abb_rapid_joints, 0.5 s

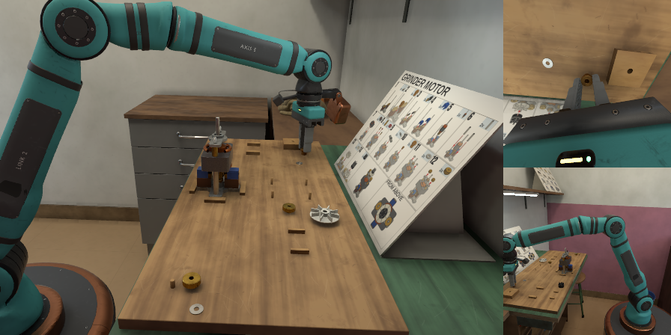R joints -35 22 81 0 76 3, 727 470 44, 0 0 -100, -53 85 0, 21. Camera 807 -484 357, -22 90 -38, 97 25 2
MoveAbsJ [-35.3,22.2,81.0,-0.2,76.4,3.4], vmax, fine, tool0;
g_MoveTo 21.0;

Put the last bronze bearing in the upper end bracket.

MoveAbsJ [-34.5,19.4,81.5,-0.3,78.7,4.5], vmax, fine, tool0;
g_MoveTo 9.4;
